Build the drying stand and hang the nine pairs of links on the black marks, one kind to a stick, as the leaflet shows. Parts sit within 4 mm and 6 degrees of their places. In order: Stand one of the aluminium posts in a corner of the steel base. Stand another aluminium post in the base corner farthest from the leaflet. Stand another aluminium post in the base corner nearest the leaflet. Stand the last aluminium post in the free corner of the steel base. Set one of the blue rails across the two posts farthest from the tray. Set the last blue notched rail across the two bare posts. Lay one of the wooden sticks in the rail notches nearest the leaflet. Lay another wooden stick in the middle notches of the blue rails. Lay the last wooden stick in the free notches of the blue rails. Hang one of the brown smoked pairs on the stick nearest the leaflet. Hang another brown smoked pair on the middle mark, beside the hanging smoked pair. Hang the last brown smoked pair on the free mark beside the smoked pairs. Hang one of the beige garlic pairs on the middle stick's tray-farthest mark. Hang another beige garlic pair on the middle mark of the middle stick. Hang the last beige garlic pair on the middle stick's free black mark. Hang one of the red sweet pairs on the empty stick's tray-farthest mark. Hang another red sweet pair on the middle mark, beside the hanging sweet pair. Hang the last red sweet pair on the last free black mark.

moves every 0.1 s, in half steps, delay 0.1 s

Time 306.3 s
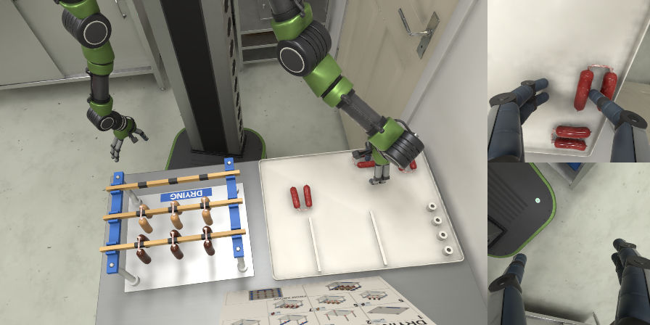C560 R366808451488599488431483430126t500425646i512574647m488574647e380668464 L582753388501600500486500599061t500539646i512462647m488462646e525657418

L502498480
L502500482
L502498488
L500496494
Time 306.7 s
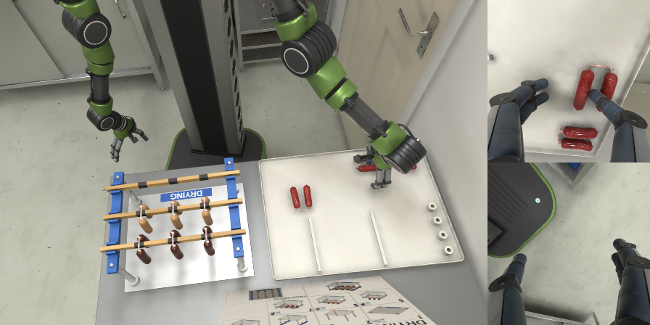C560 R366808451488599488431483430126t500425646i512574647m488574647e380668464 L582753384501600500486500599061t500539646i512462647m488462646e527655415

L498484504
L494472512498502500500
L483472526500510500500
L469482541500518500500
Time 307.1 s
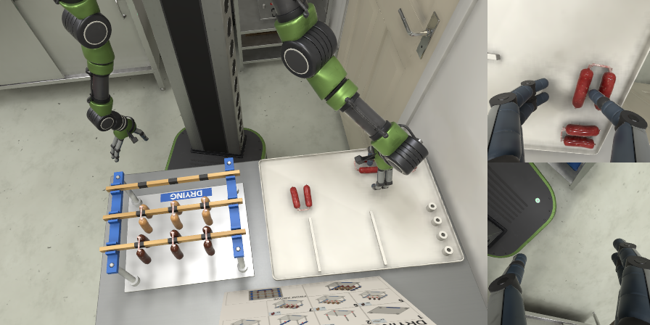C560 R366808451488599488431483430126t500425646i512574647m488574647e380668464 L582751383501600500487500599061t500539646i512462647m488462646e526656416

L459490551500524500500
L457494551500526500500
L471494537500518500500
L484496520500510500500
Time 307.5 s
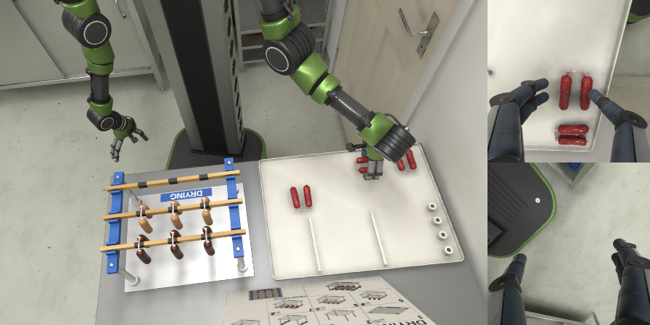C560 R366808451488599488431483430126t500425646i512574647m488574647e380668464 L577749391500600500499500600061t500539646i512462647m488462646e515662425

hold
hold
hold
hold
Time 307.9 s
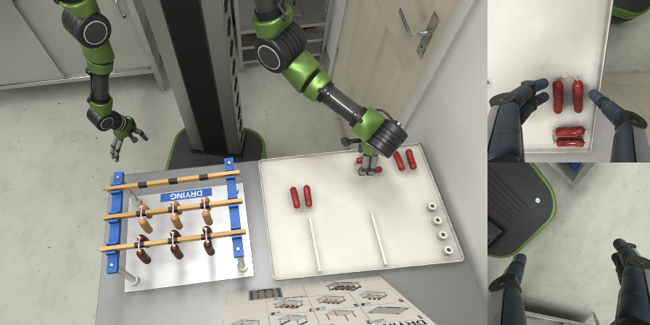C560 R366808451488599488431483430126t500425646i512574647m488574647e380668464 L575749393500600500503500600061t500539646i512462647m488462646e512664428

hold
L500506502500508500500
L500514500500514500500
L500522500500514500500
L500526500500508500500
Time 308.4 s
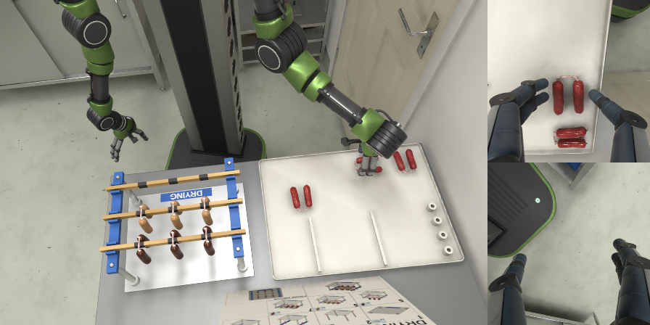C560 R366808451488599488431483430126t500425646i512574647m488574647e380668464 L575750393500600500507500600061t500539646i512462647m488462646e512664428

L500524502
L500520502
hold
L498504502
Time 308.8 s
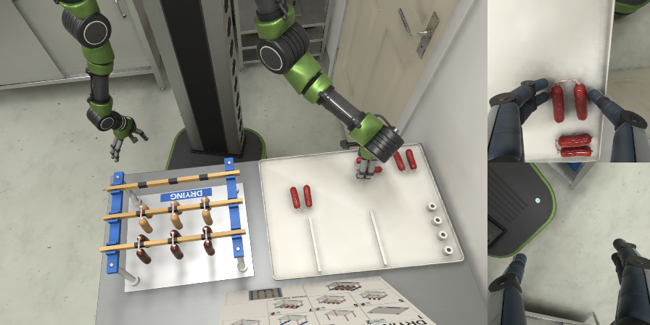C560 R366808451488599488431483430126t500425646i512574647m488574647e380668464 L575754393500600500510500599061t500539646i512462647m488462646e513663427

hold
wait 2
Lt500496500i500504500m500504500
Lt500495500i500505500m500505500
Lt500495500i500505500
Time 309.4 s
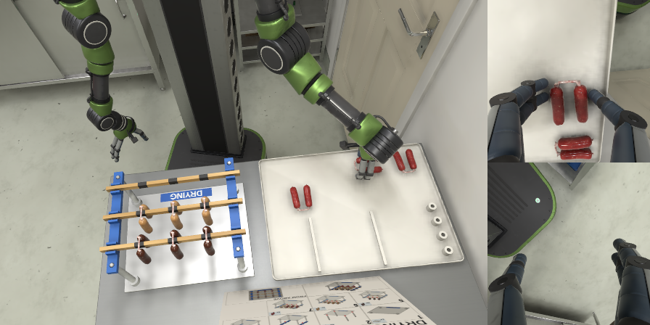C560 R366808451488599488431483430126t500425646i512574647m488574647e380668464 L575755393500600500510500599059t500539646i512462647m488463646e513663426

Lt500495500i500505500m500505500
Lt500498499i500501499m500501500
hold
L500490502
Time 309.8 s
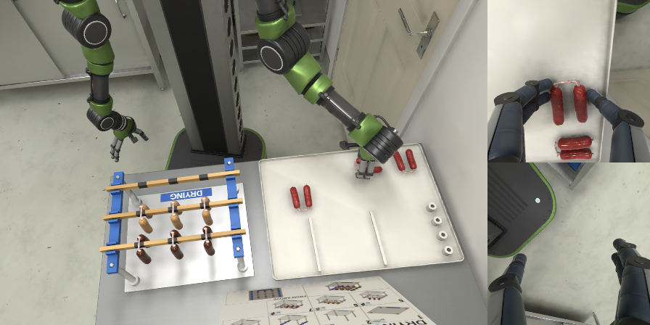C560 R366808451488599488431483430126t500425646i512574647m488574647e380668464 L575755393500600500510500599052t500535646i512467647m488465647e513663426

L500448502i500499500
L498400502500502500500
L492362500500508500500
L478350496500520500500
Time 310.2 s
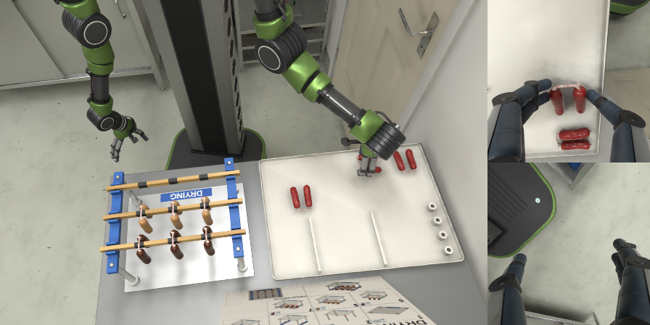C560 R366808451488599488431483430126t500425646i512574647m488574647e380668464 L575748393500600500511500599053t500535645i512467646m488465647e511664429

L448358491496538496500t500499500m500502499
L414374484494556494500
L384394479496570494500m500502500
L367408477500578496500
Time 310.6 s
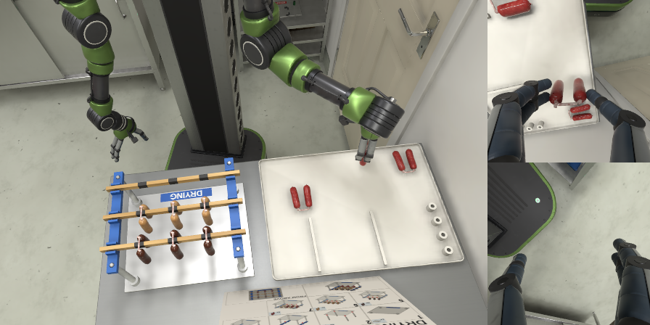C560 R366808451488599488431483430126t500425646i512574647m488574647e380668464 L568724391502600498529501596053t500535645i512466646m488465646e501667436

L359422473502582500500
L357430473504584502500
L355438471506584504500
L355444471508586504500
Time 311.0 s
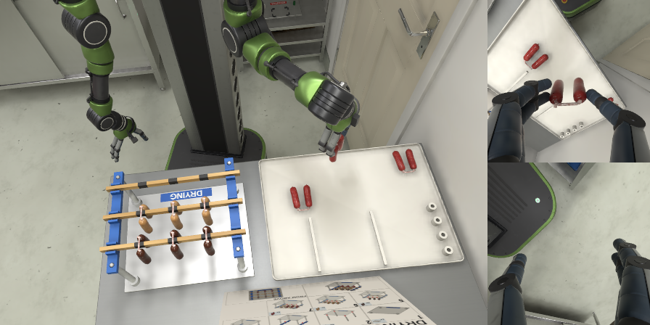C560 R366808451488599488431483430126t500425646i512574647m488574647e380668464 L545709386503600497569500572053t500535645i512466646m488465647e489668448

L355450469508588506500
L357456469508588506500
L359460471508588506500
L361462471508588506500
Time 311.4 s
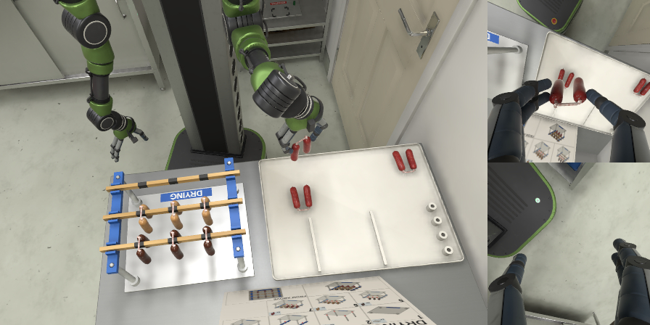C560 R366808451488599488431483430126t500425646i512574647m488574647e380668464 L520700381501600502596499529053t500535645i512466646m488465647e488668456

L363464473506588504500
L365468473504588504500
L365470473502588502500
L363472471502588502500
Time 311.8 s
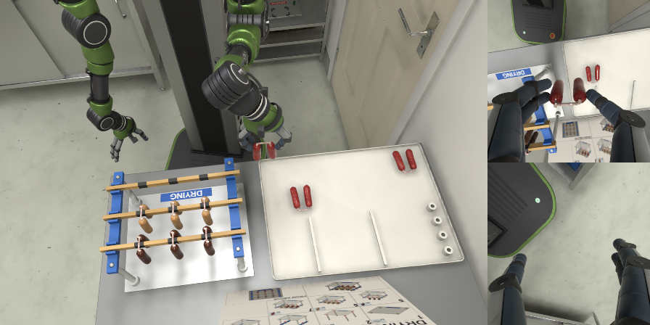C560 R366808451488599488431483430126t500425646i512574647m488574647e380668464 L497694376502600506597500478053t500535645i512466646m488465647e492668456

L359474471502588502500
L355476469504588502500
L351478469502588500500
L345480467502586500500
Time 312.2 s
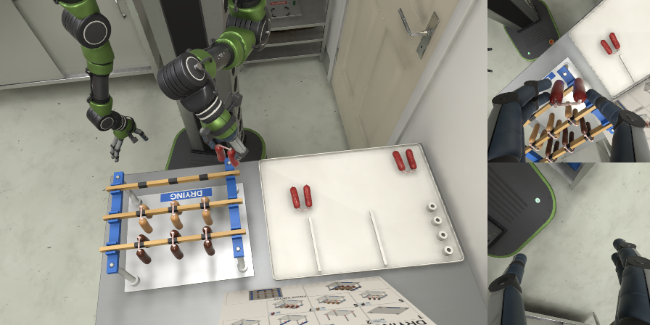C560 R366808451488599488431483430126t500425646i512574647m488574647e380668464 L473690370505600507574501432053t500535645i512466646m488465647e492668450

L343484469502584500500
L343488469502580500500
L349494471500570502500
L361500473500560502500
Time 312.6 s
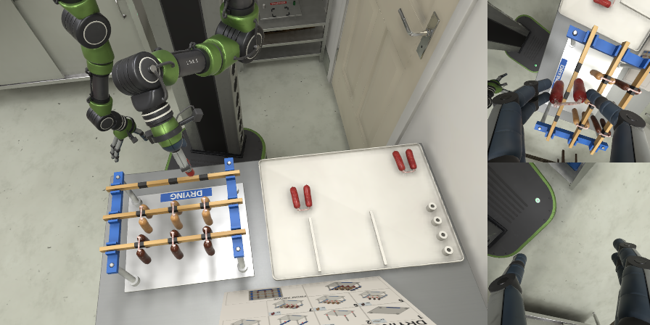C560 R366808451488599488431483430126t500425646i512574647m488574647e380668464 L451687365509599505538501407053t500535645i512466646m488465647e485668440

L384508479500548502500
L406516482500538502500
L434524489500526502500
L460526493500518502500
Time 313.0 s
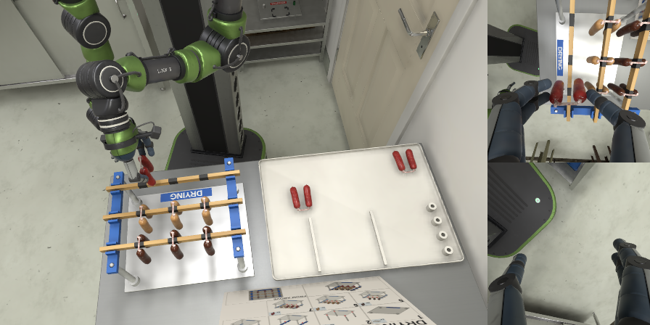C560 R366808451488599488430483430126t500425646i512574647m488574647e380668464 L426688360511599502502502400053t500535645i512466646m488465647e476666433

L482518498
L494510500
hold
hold
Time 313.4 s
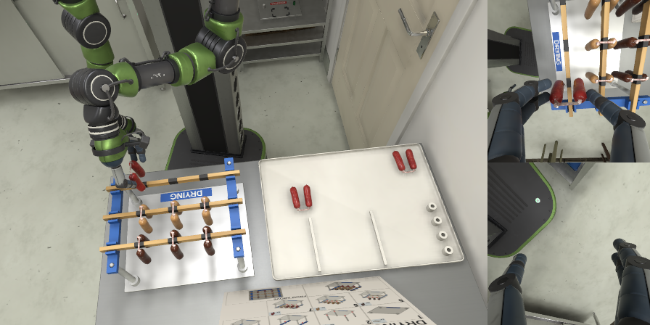C560 R366808451488599488430483430126t500425646i512574647m488574647e380668464 L421692359511599502494502400053t500535645i512466646m488465647e475666432

L502498502
hold
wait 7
L504508500500504508500
L504520500502508516500
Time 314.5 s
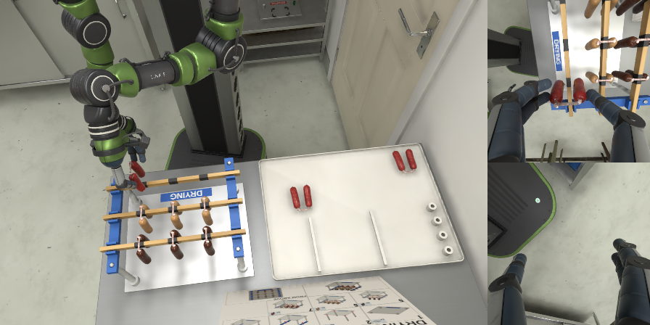C560 R366808451488599488430483430126t500425646i512574647m488574647e380668464 L421692359510599502494502400053t500535645i512466646m488465647e475666432

L504546500504508516500
L504566500502506512500
L504578500
L502576502
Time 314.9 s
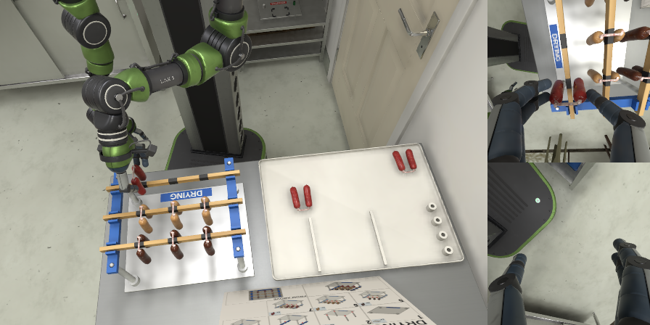C560 R366808451488599488431483430126t500425646i512574647m488574647e380668464 L421697359503600503490503401053t500535645i512466646m488465647e478667434

L500562502500500502500
L500548502
L500532502
L502522502
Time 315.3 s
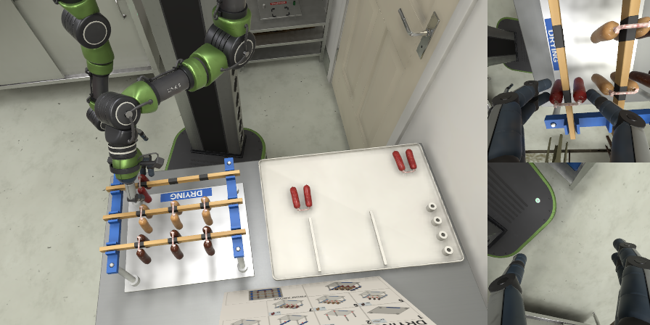C560 R366808451488599488430483430126t500425646i512574647m488574647e380668464 L421710359502600504489504401053t500535645i512466646m488465647e481667436

hold
hold
hold
hold
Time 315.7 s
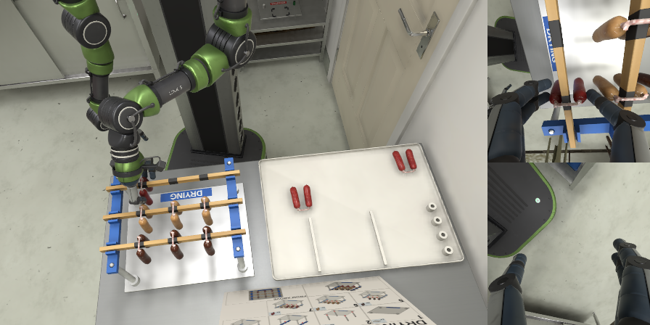C560 R366808451488599488431483430126t500425646i512574647m488574647e380668464 L421713359501600503489503401053t500535645i512466646m488465647e481667437

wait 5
Lm500501500
Lt500499500m500501500
Lt500502500i500498500m500498500
Lt500503500i500497500m500497500
Lt500503500i500497500m500497500
Li500497500
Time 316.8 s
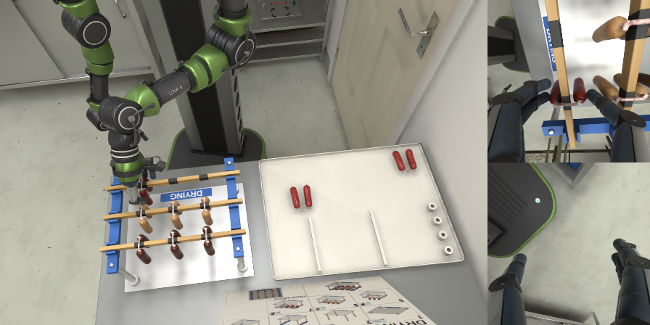C560 R366808451488599488430483430126t500425646i512574647m488574647e380668464 L421713358501600503489503401055t500536645i512465646m488464647e481667437

Lt500502500m500499500
hold
L500488502
L500464502
L508434502500494500500
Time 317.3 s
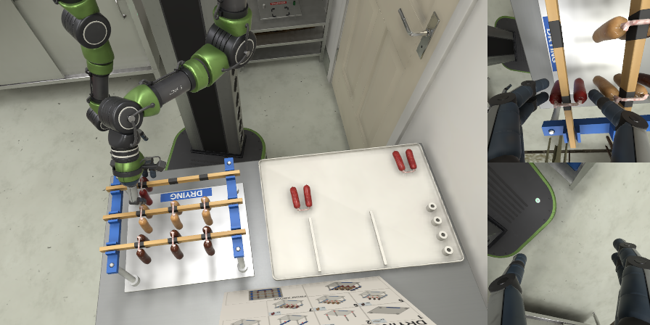C560 R366808451488599488430483430126t500425646i512574647m488574647e380668464 L421713359501600503489504401060t500539645i512463646m488462647e481667437

L520404504500486500500
L550396505500474500500
L586402508500462500500
L622426511500450500500
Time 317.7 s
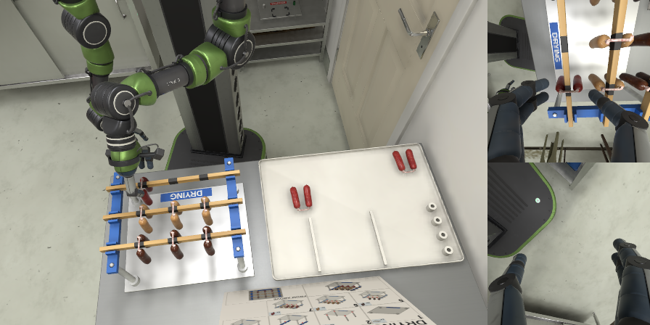C560 R366808451488599488430483430126t500425646i512574647m488574647e380668464 L424699359501600503496503400060t500539645i512463646m488462647e480667436

L644450513500442500500
L656476515500436498500
L660494515500432498500
L658510515498430496500
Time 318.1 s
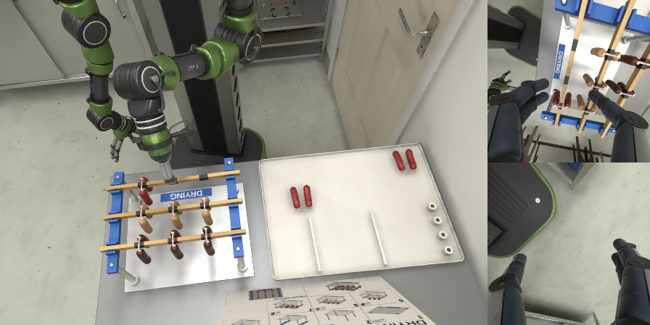C560 R366808451488599488431483430126t500425646i512574647m488574647e380668464 L446689360499600503528503404060t500539645i512463646m488462647e486668441

L658522515498426496500
L656532515498424496500
L654542515500422498500
L650552515500424498500
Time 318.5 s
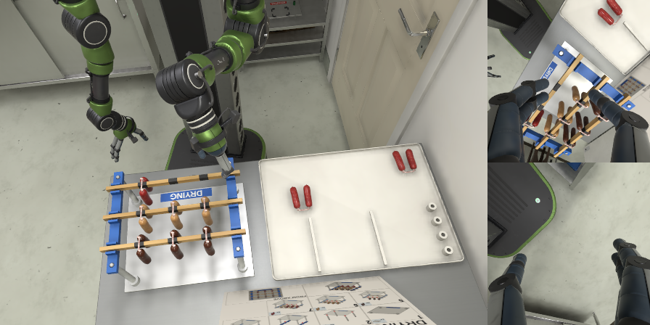C560 R366808451488599488430483430126t500425646i512574647m488574647e380668464 L473692363498600502565502424060t500539645i512463646m488462647e491668449

L646562515500424496500
L642574515500424496500
L636584513498426496500
L626596513498430496500
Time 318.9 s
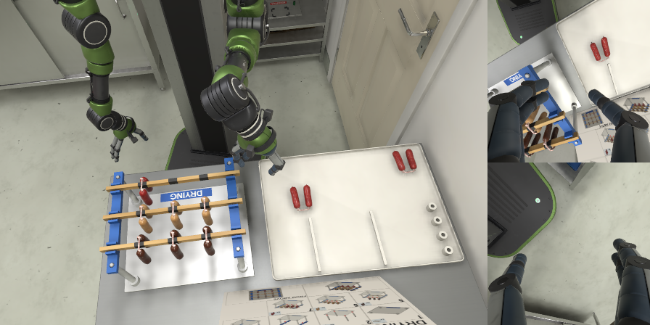C560 R366808451488599488431483430126t500425646i512574647m488574647e380668464 L495700364498600501589502455060t500539645i512463646m488462647e491668454

L614608512500434496500
L596616510500440496500
L578618508500448496500
L556610507500458496500
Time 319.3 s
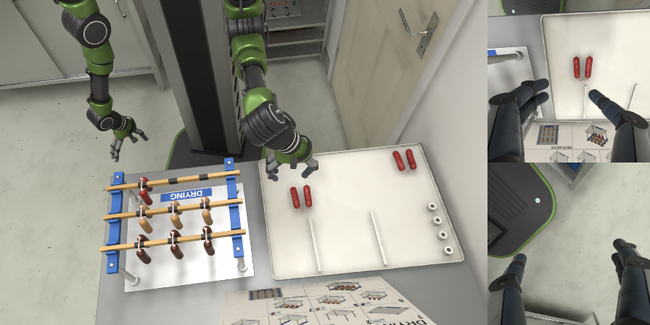C560 R366808451488599488431483430126t500425646i512574647m488574647e380668464 L518719366498600500600502499060t500539645i512463646m488462647e489668452

L536598505500466496500
L520578506500476498500
L510560504500484498500
L504538504498490500500
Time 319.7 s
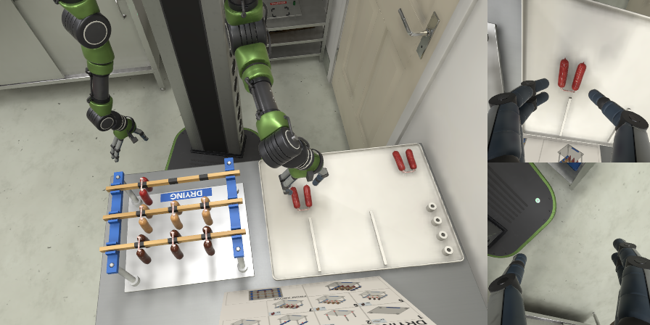C560 R366808451488599488431483430126t500425646i512574647m488574647e380668464 L526736367500600500598500522060t500539645i512463646m488462647e490668446

L502520502
hold
L500502502
hold
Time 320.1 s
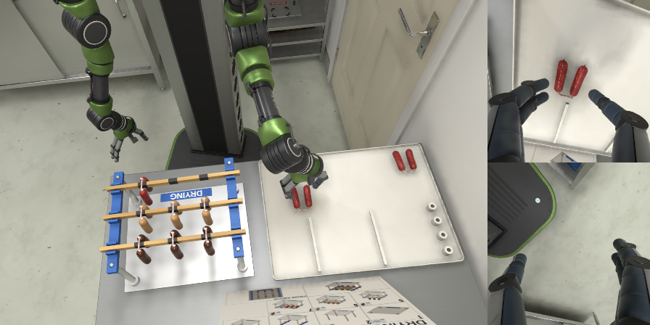C560 R366808451488599488431483430126t500425646i512574647m488574647e380668464 L526742367500600500597500526060t500539645i512463646m488462647e491668445

hold
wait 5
L502512490
L504526478502502498500
L505540468
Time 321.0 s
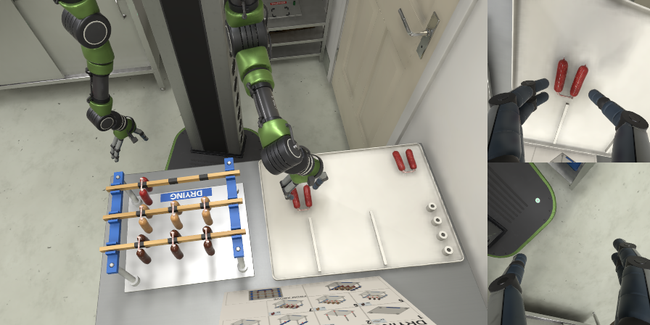C560 R366808451488599488431483430126t500425646i512574647m488574647e380668464 L526743366500600500597500526060t500539645i512463646m488462647e491668445

L507546468
L506546478
L502540492
L500530500
